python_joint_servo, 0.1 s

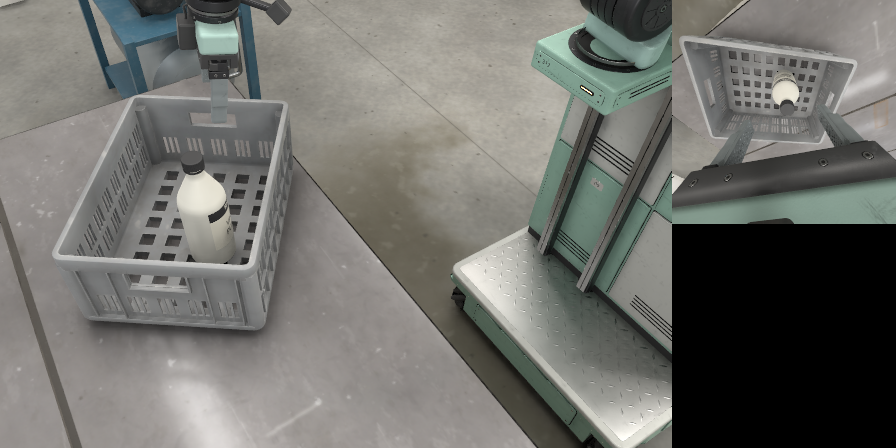R joints 7 44 -15 67 13 61 -7, 852 -293 341, 14 -4 -99, 26 96 0, 90. Torso joints 538. Camera 1070 412 853, -34 -58 -74, -86 52 -1
arm.servo_j([0.126, 0.776, -0.264, 1.169, 0.218, 1.073, -0.127])
arm.gripper.move(0.090)
torso.move(0.538)

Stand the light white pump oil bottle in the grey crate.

finish()
